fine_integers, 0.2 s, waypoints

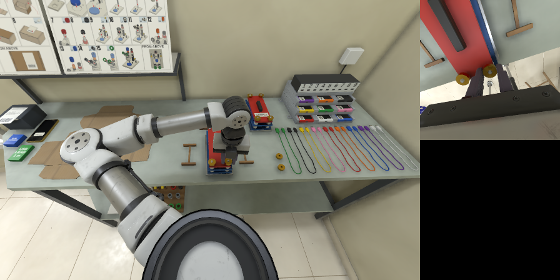R 558 -66 88, -1 -1 -100, -8 -100 1, 27. Base. Head 0 50. Camera 247 0 574, 64 0 -77, 0 -100 0
55755,-6622,8807,31327,-1315,-118,2689,0,0,0,26,8729

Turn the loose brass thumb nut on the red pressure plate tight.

55773,-6636,8835,30167,-8313,5,1713,1,2,0,55,8724
